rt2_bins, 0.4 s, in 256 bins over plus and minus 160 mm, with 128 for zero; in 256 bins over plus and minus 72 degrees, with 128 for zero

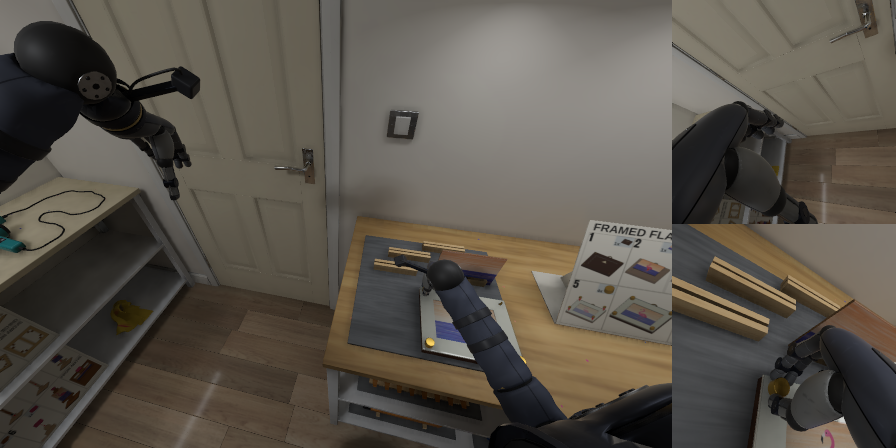R 469 -405 46, 1 1 -100, 71 -70 0, 13, tips 14 32 124, 24 59 126, 6 62 124, -10 42 56, -22 41 51. L 610 142 441, 0 0 -100, -100 0 0, 96, tips 15 12 123, 21 -106 124, 4 -106 125, -13 -107 122, -28 -104 102. Base. Camera 131 -24 687, 72 -21 -66, -28 -96 0

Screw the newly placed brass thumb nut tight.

0 128 128 128 128 129 51 255 128 128 128 128 128 128 128 128 128 128 128 128 128 128 128 128 128 128 128 128 128 0 128 128 128 128 128 128 128 128 128 128 128 128 128 128 128 128 128 128
